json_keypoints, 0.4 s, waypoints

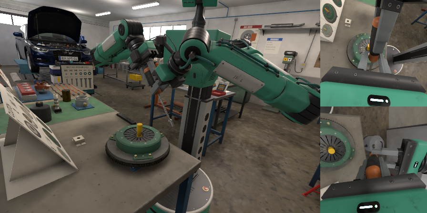R 525 108 345, -1 60 -80, -2 80 60, 29. L 525 136 318, -17 -67 -72, -99 13 11, 27. Base. Camera 948 489 445, -74 -59 -33, -64 76 9
{"right": {"points": [525.6, 35.2, 440.9, 525.4, 88.1, 330.5, 524.2, 127.3, 360.2]}, "left": {"points": [545.8, 216.6, 404.6, 502.1, 139.1, 320.7, 548.7, 133.1, 315.3]}, "base": [0.0, 0.0, 0.000]}

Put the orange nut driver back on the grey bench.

{"right": {"points": [526.9, 34.8, 440.9, 528.4, 78.7, 323.9, 526.6, 134.7, 365.8]}, "left": {"points": [544.3, 216.5, 405.6, 514.1, 137.2, 320.1, 533.8, 134.6, 317.8]}, "base": [-0.1, -0.2, 0.000]}
